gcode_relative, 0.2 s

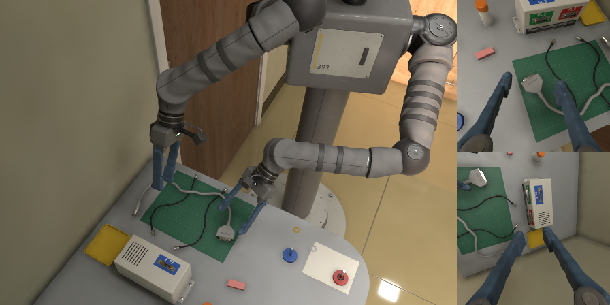R 531 -447 275, 44 -10 -89, 85 -26 46, 35. L 509 -265 86, 45 -46 -76, -72 -69 0, 82. Camera 1095 -202 1154, -61 -8 -79, -14 99 1

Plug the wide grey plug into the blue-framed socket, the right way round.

T2 G91 G1 X2.6 Y-2.6 Z-10.3 A0.0 B0.0 C-0.3 S82.2
